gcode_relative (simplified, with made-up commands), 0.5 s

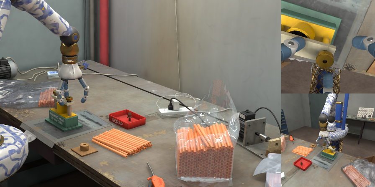R 486 148 126, 0 2 -100, -23 -97 -2, 78, tips 0 -46 146, 41 24 146, -41 24 146. Base. Camera -387 -1312 718, 61 72 -32, 77 -64 2

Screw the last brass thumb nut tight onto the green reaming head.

G91 G1 X-2.0 Y-0.8 Z25.8 A-0.1 B-0.1 C0.5 S85.7
M100 (base) 0.1 0.2 0.0
